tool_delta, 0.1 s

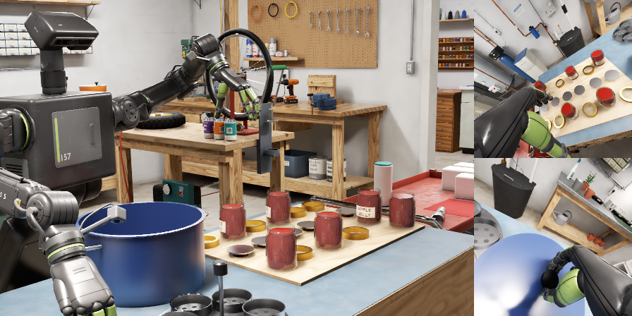R -223 445 893, 5 100 6, 56 3 -83, 32, tips 15 22 125, 24 68 126, 6 69 126, -10 40 66, -21 39 60. L -12 186 1756, 0 100 0, -84 0 54, 96, tips 15 12 123, 21 -106 124, 4 -106 125, -13 -107 122, -28 -104 102. Base. Camera 1383, 0 17 98, 100 3 0

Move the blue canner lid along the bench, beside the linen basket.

R500499502500500500484t502525491i498488495m499489494r500500497l501500497 L500500500 B500500500
